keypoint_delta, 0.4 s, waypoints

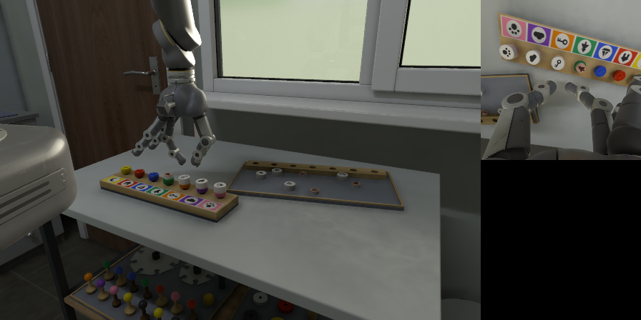R -133 261 733, 0 100 0, -94 0 34, 16, tips 0 -21 176, 30 124 158, 0 18 178, -30 122 160. Base. Camera 351, -1 35 94, 100 2 0

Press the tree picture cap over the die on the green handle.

R641522541496500501504500498t500500500i500501500m500500500r500504496 B500500500
